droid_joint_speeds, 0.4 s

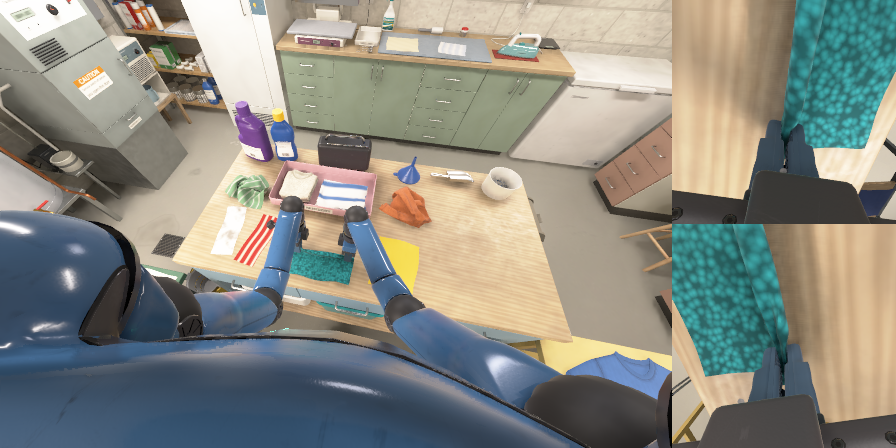R joints -31 22 70 8 -101 -57, 454 43 34, -20 3 -98, 98 -2 -21, 8. L joints 4 10 87 -1 -109 -95, 450 248 34, -20 0 -98, -98 0 20, 7. Torso joints 839. Base. Camera 98 15 850, 52 11 -85, 21 -98 0

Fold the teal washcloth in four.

[0.03, 0.14, -0.28, 0.02, 0.04, -0.04, 0.93, -0.01, 0.13, -0.24, -0.02, 0.00, 0.01, 0.93, 0.000, 0.000, 0.000, 0.000]
